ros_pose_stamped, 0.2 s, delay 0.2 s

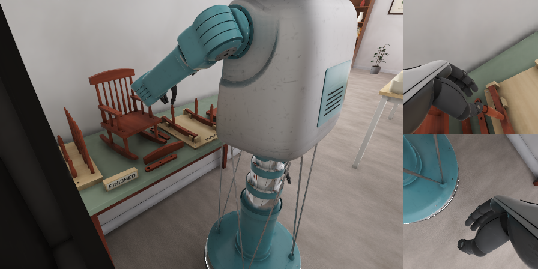R 30 -301 465, -67 -6 -74, 74 7 -67, 30, tips 15 24 124, 21 69 125, 4 69 125. L 544 60 876, 0 0 -100, -96 -27 0, 22, tips 15 -29 124, 24 -66 125, 7 -67 125. Base. Camera -312 638 1260, 64 -60 -49, -68 -73 0
right_pose: {position: {x: 0.0301, y: -0.3014, z: 0.4654}, orientation: {x: -0.630, y: -0.689, z: 0.263, w: 0.243}}
right_gripper: {position: 0.0298}
right_thumb: {thumb_x: 0.0146, thumb_y: 0.0244, thumb_z: 0.1240}
right_index: {index_x: 0.0211, index_y: 0.0689, index_z: 0.1254}
right_middle: {middle_x: 0.0042, middle_y: 0.0695, middle_z: 0.1250}
left_pose: {position: {x: 0.5438, y: 0.0600, z: 0.8765}, orientation: {x: 0.797, y: -0.604, z: 0.003, w: 0.000}}
left_gripper: {position: 0.0224}
left_thumb: {thumb_x: 0.0154, thumb_y: -0.0291, thumb_z: 0.1236}
left_index: {index_x: 0.0241, index_y: -0.0664, index_z: 0.1254}
left_middle: {middle_x: 0.0066, middle_y: -0.0666, middle_z: 0.1249}
base: {forward: 0.0000, left: 0.0000, turn_left: 0.000}

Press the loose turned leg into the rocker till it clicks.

right_pose: {position: {x: 0.0305, y: -0.3014, z: 0.4654}, orientation: {x: -0.630, y: -0.689, z: 0.263, w: 0.243}}
right_gripper: {position: 0.0299}
right_thumb: {thumb_x: 0.0148, thumb_y: 0.0242, thumb_z: 0.1240}
right_index: {index_x: 0.0211, index_y: 0.0691, index_z: 0.1255}
right_middle: {middle_x: 0.0042, middle_y: 0.0696, middle_z: 0.1249}
left_pose: {position: {x: 0.5443, y: 0.0621, z: 0.8604}, orientation: {x: 0.797, y: -0.604, z: 0.000, w: -0.002}}
left_gripper: {position: 0.0261}
left_thumb: {thumb_x: 0.0145, thumb_y: -0.0254, thumb_z: 0.1246}
left_index: {index_x: 0.0240, index_y: -0.0664, index_z: 0.1254}
left_middle: {middle_x: 0.0065, middle_y: -0.0662, middle_z: 0.1248}
